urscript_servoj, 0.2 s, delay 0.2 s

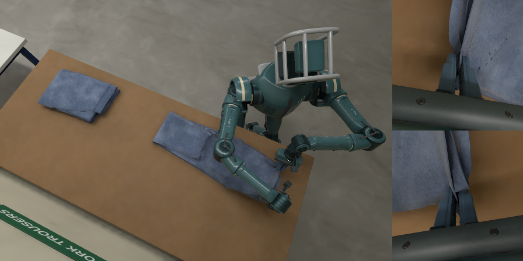R joints 101 24 -92 67 -71 97 -106, 538 -122 110, -15 13 -98, 51 86 4, 7. L joints 105 15 -90 110 -98 82 66, 415 -44 112, 37 -16 -91, -50 -86 -5, 7. Torso joints 251. Base. Camera 535 -476 1181, -32 3 -95, 9 100 0
servoj([1.7581, 0.4199, -1.6058, 1.1618, -1.2319, 1.6915, -1.8445]) # right
rq_move(239) # right
servoj([1.8261, 0.2604, -1.5657, 1.9199, -1.7130, 1.4271, 1.1557]) # left
rq_move(239) # left
set_torso([0.251])
set_base([0.000, 0.000, 0.0000])

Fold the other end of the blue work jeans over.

servoj([1.8392, 0.5597, -1.5232, 1.2709, -1.1711, 1.7227, -1.8410]) # right
rq_move(242) # right
servoj([1.9892, 0.1067, -1.5046, 1.8041, -1.5919, 1.5681, 1.1521]) # left
rq_move(243) # left
set_torso([0.250])
set_base([0.000, 0.000, -0.0003])
